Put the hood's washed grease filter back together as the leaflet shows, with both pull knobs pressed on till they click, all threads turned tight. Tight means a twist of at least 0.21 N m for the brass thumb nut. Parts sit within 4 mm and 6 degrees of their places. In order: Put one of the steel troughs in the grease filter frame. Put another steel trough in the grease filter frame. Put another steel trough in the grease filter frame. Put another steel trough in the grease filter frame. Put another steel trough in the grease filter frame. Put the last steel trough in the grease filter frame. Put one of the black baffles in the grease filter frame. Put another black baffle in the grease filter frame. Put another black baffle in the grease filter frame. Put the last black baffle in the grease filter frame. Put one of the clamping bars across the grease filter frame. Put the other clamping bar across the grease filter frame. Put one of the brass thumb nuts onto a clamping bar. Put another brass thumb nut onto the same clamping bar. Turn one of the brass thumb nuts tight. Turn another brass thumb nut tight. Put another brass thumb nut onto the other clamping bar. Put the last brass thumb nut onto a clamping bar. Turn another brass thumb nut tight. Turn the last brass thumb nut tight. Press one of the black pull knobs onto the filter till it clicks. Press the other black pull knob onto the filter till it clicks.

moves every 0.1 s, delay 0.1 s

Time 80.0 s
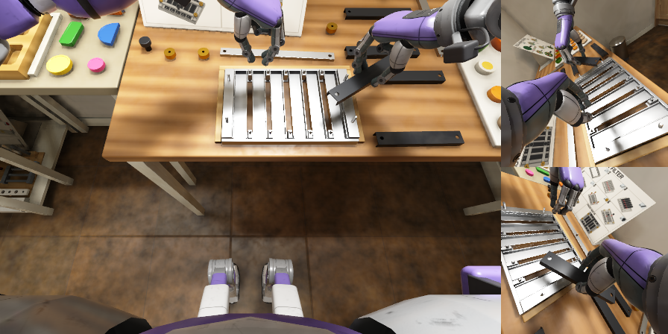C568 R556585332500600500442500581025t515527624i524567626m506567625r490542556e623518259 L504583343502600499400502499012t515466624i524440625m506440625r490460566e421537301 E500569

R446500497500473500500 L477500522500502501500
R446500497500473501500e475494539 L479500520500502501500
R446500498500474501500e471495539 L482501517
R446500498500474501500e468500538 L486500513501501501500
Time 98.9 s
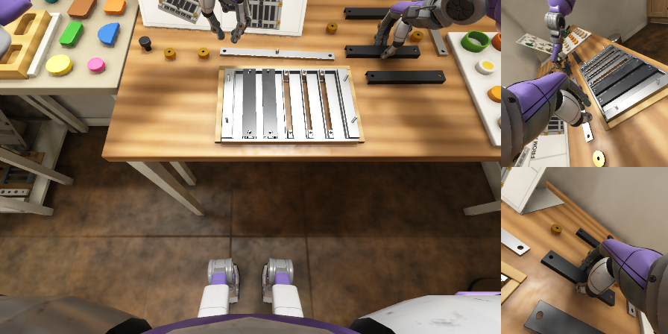C568 R584603369500600500498500600025t516527624i524567625m506566625r490541562e610523281 L490583357500600500400500504012t515466624i524440625m506440625r490460566e423537302 E500569

R500490500r500501497
R499485500
R497477498499498500500
R494473496499495500500t502521494r500501497
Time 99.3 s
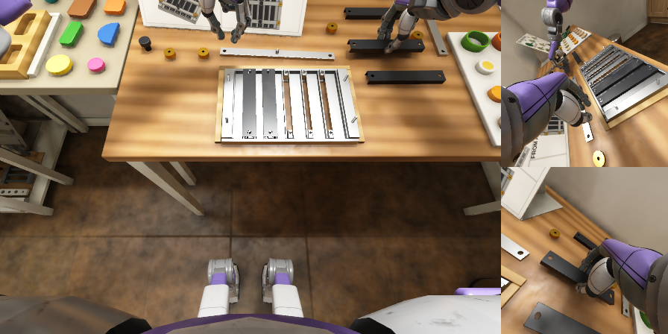C568 R584597369500600500498500600025t515526624i524566625m507566625r490542559e611522280 L490583357500600500400500504012t515466624i524440625m506440625r490460566e423537302 E500569

R487474492500491500500
R479478487500486500500
R471484481500479500500
R465490477500474500500e504495494
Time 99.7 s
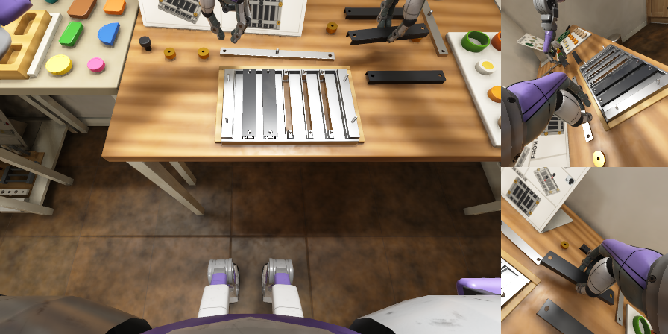C568 R578587365500600500485500599025t515526624i524566625m507566625r490542556e613518277 L490583357500600500400500504012t515466624i524440625m506440625r490460566e423537302 E500569

R460495474499471500500e501496498
R459498474499471500500
R458500473500470501500
R458501472500469501500
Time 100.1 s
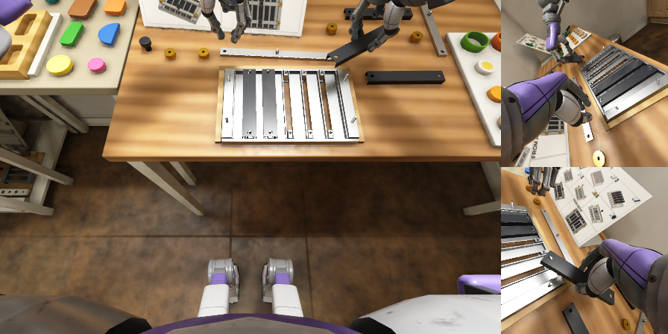C568 R559585353501600500441500581025t515526624i524566625m507566625r490542556e614517275 L490583357500600500400500504012t515466624i524440625m506440625r490460566e423537302 E500569

R457501472499469500500
R457501473499469500500e490502514
R457501473499469501500e488502516
R458501473499470501500
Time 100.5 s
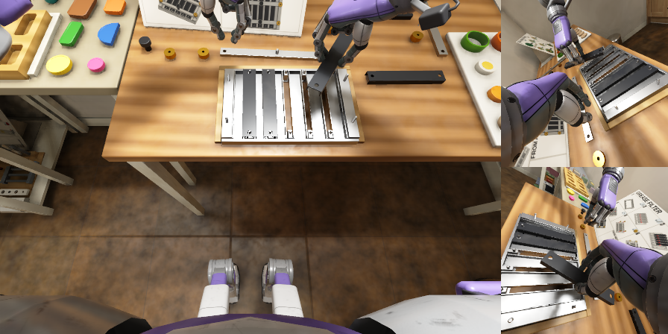C568 R541585341501600500411501546025t515526624i524566625m507566625r490542556e612518278 L490583357500600500400500504012t515466624i524440625m506440625r490460566e423536302 E500569

R462506475500473501500
R468512479500477500500
R476518485499483500500
R483522490499488500500
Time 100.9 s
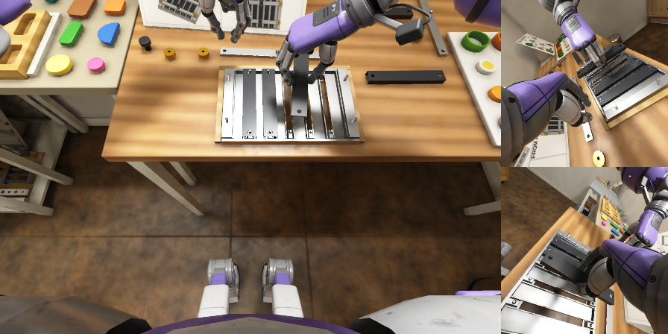C568 R525588331501600500400500509025t515526624i524566625m507566625r490542556e606521286 L490583357500600500400500504012t515466624i524440625m506440625r490460566e423536302 E500569

R492519494500494500500
R498513498500498501500e497504502
R500506500
R500502500500500500500
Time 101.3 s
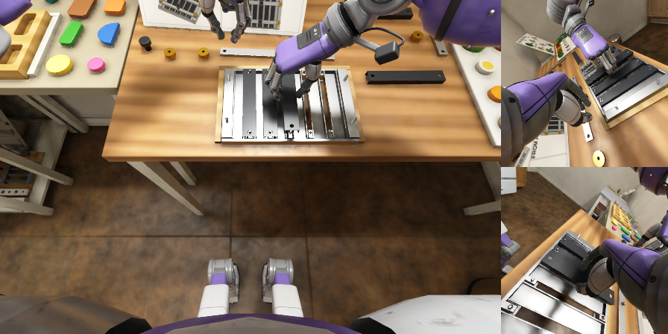C568 R522596329500600500400500500025t515526624i524566625m507566625r490542556e602526289 L490583357500600500400500504012t515466624i524440625m506440625r490460566e423537302 E500569

hold
hold
R500501499501500500500
R500502498502500500500
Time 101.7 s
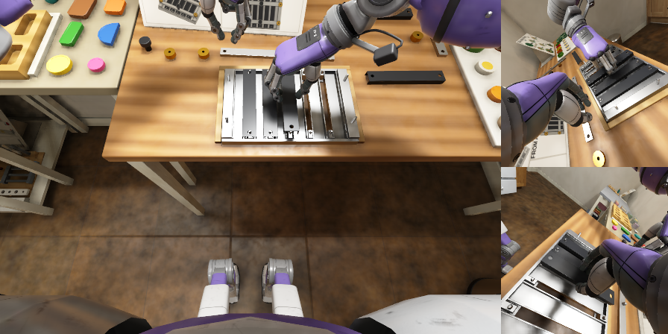C568 R522596329500600500400500500025t515526624i524566625m507566625r490542556e602526289 L490583357500600500400500504012t515466624i524440625m506440625r490460566e423537302 E500569

R500505498
R501507499
R501507500
R500505501
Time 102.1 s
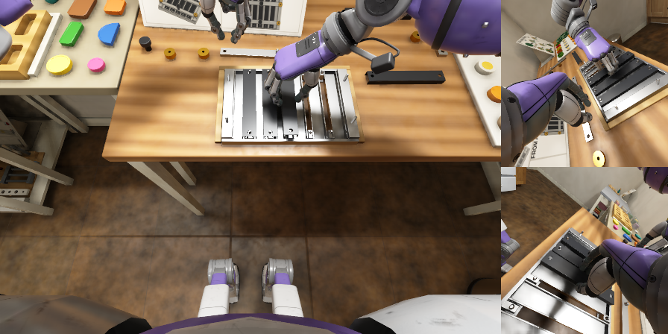C568 R522598328500600501400500500025t515526624i524566625m507566625r490542556e602526289 L490583357500600500400500504012t515466624i524440625m506440625r490460566e423537302 E500569

R500504500
R500503500
hold
hold
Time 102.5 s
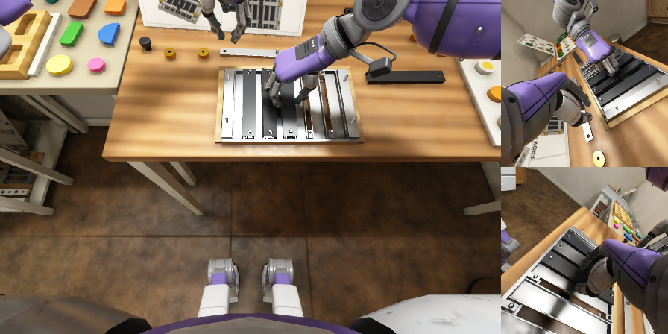C568 R522600329500600501400500500025t515526624i524566625m507566625r490542556e602528289 L490583357500600500400500504012t515466624i524440625m506440625r490460566e423537302 E500569

hold
Rt501511498i499495499m500494498
Rt500501500i500499500m500499500
Rt500499500i500501500m500501500
Rt500499500i500502500m500502500
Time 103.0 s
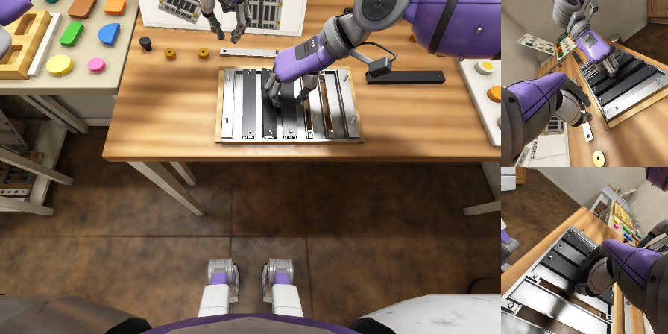C568 R522600329500600501400500500027t515525625i524566625m507566626r490542556e602528289 L490583357500600500400500504012t515466624i524440625m506440625r490460566e423537302 E500569

Rt500499500i500503500m500503500
hold
Ri500501500m500502500
hold
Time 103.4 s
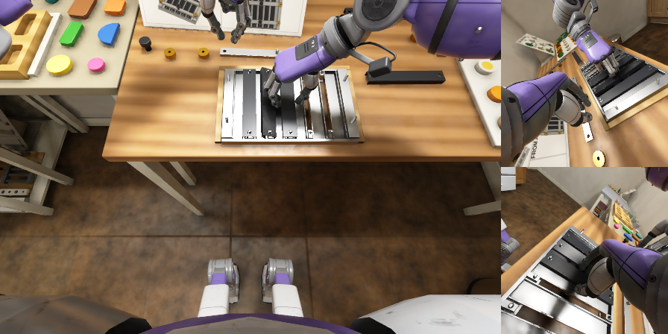C568 R522600329500600501400500500031t515523625i524569625m507569625r490542556e602528289 L490583357500600500400500504012t515466624i524440625m506440625r490460566e423537302 E500569

R501500500m500502500
hold
R501499500
R501499500
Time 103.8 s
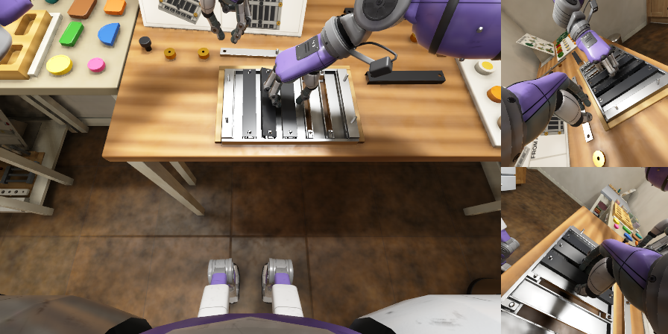C568 R522600329500600501400500500031t515523625i524569625m507570625r490542556e602528289 L490583357500600500400500504012t515466624i524440625m506440625r490460566e423537302 E500569

R501499500
R501498500
R501496500m500499500
R500494500m499500500
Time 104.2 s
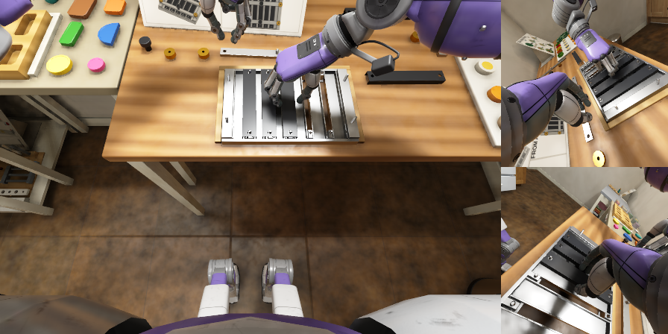C568 R523599329500600501400500500032t515523625i524569625m507570625r490542556e602527289 L490583357500600500400500504012t515466624i524440625m506440625r490460566e423537302 E500569

R500490500i500501500m500501500r500499505
R501485500m500501500
R505480501500503500500r500500506
R512477503500508500500r500499505
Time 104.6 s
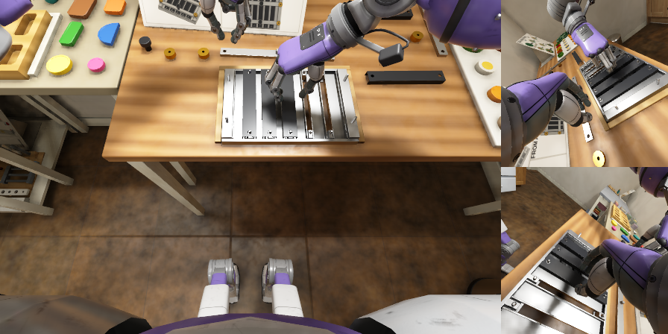C568 R523594329500600502400500501032t515523625i524570625m507571625r490541560e603525288 L490583357500600500400500504012t515466624i524440625m506440625r490460566e423537302 E500569

R522479507500514500500r500499505e516485484
R533485510500521500500e520487477
R542492512500527500500e523492471
R546497513500529500500e522496470
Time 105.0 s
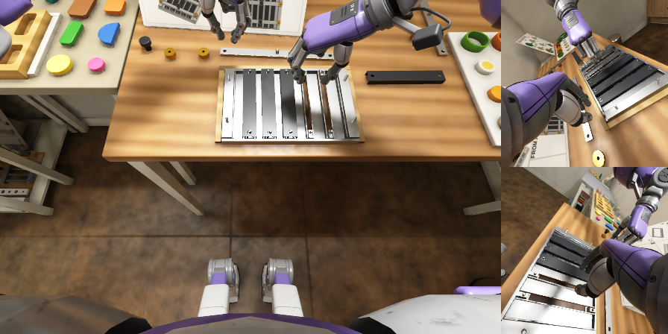C568 R535586332500600502404500526033t515523625i524570625m507571625r490540566e610520281 L490583357500600500400500504012t515466624i524440625m506440625r490460566e423537302 E500569

R548501513499530500500e520498470
R548500514499531500500e516498473
R548500515500531500500e514499474
R548500514500530500500e511501478
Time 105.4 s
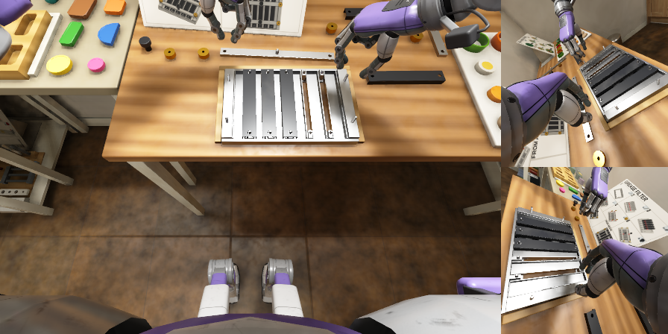C568 R556586338500600500426500567033t515523625i524570625m507571625r490540566e619519268 L490583357500600500400500504012t515466624i524440625m506440625r490460566e423537302 E500569

R549500514500530500500e508501482
R549501514500531500500
R548501514500531500500
R546504513500530500500
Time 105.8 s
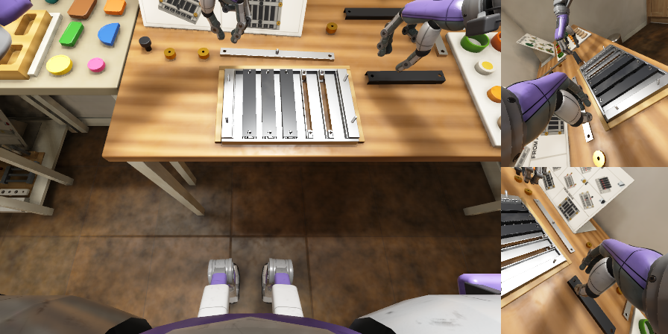C568 R577586344500600500464500593033t515523625i524570625m507571625r490540566e622519259 L490583357500600500400500504012t515466624i524440625m506440625r490460566e423537302 E500569

R538509511500525500500
R529516509500519499500
R517519506500511499500
R508516502500505500500
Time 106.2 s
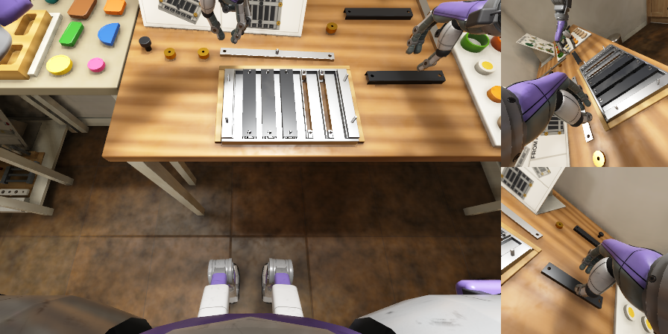C568 R592591348500600500497500600033t515523625i524570625m507571625r490540566e623521258 L490583357500600500400500504012t515466624i524440625m506440625r490460566e423537302 E500569

R502510500
hold
R500501500
hold
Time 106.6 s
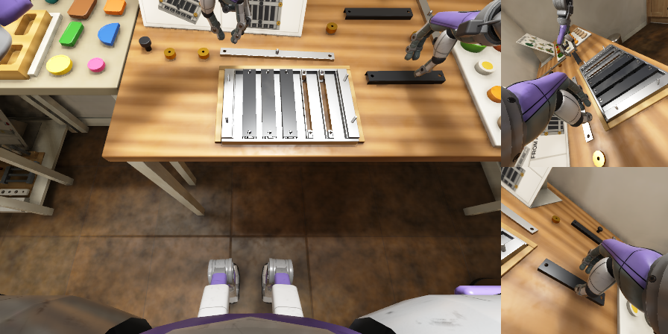C568 R594594349499600500499500600033t515523625i524570625m507571625r490540566e623522259 L490583357500600500400500504012t515466624i524440625m506440625r490460566e423537302 E500569

hold
R500505501500500499500t500497500i500503500m500503500
R500510501
R500515500m500502500e498502505
R500518500e498501505
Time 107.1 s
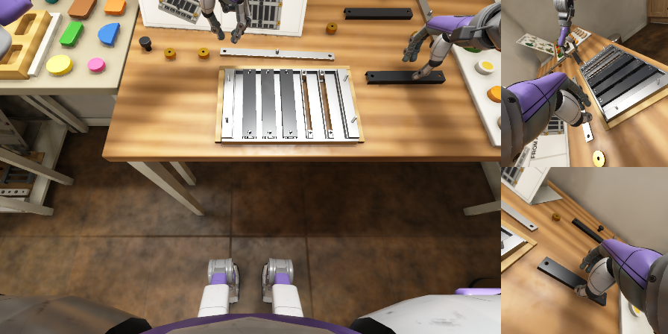C568 R594597349500600500499500600037t515521625i524573625m507573625r490540566e622523260 L490583357500600500400500504012t515466624i524440625m506440625r490460566e423537302 E500569

R500514501
R500509500
hold
R500501500
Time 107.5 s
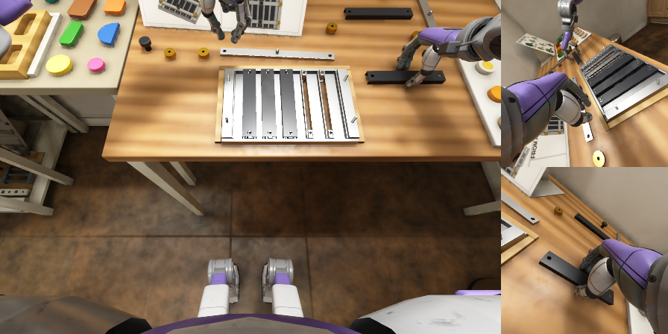C568 R594603349500600500499500600038t515520624i524573625m507573625r490540566e622524262 L490583357500600500400500504012t515466624i524440625m506440625r490460566e423537302 E500569

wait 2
Rt500504500i500498500m500497500
Rt500506500i500496500m500495500
Rt500506500i500496500m500495500
Rt500505500i500496500m500495500
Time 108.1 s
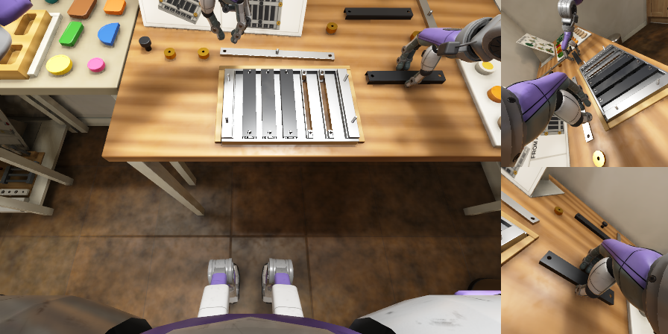C568 R594603349500600500499500600033t515523625i524571625m507571625r490540566e622524262 L490583357500600500400500504012t515466624i524440625m506440625r490460566e423537302 E500569

Rt500502500i500496500m500495500
Rt500499500i500496500m500499500
Rt500506499i499499500m500497499
Rt501516496i499496499m499494498r500500498
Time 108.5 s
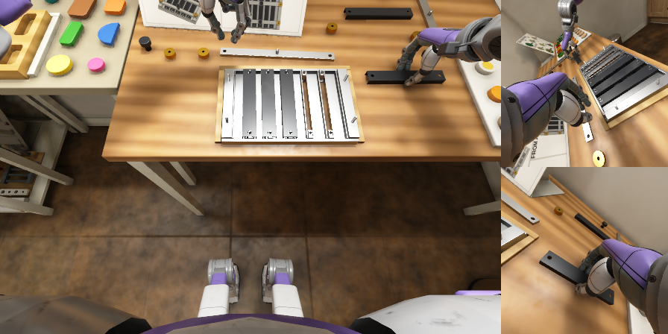C568 R594603349500600500499500600028t515524625i524567625m507567626r490540566e622524262 L490583357500600500400500504012t515466624i524440625m506440625r490460566e423537302 E500569

Rt502524493i499493498m499491496r500500497
Ri499491497m499490496
Rt502522493i499489497m500488495r500500497
R500498500r500500497
